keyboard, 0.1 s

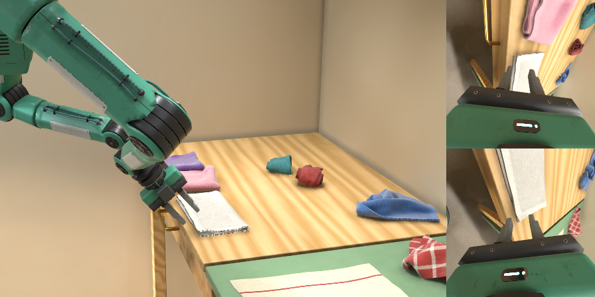R -88 648 1528, 62 77 15, 75 -63 19, 36. L -151 645 1737, 62 76 17, 74 -64 20, 35. Base. Camera 846, 0 30 95, 100 0 0

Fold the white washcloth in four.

R> r9 j1 L> r9 j1
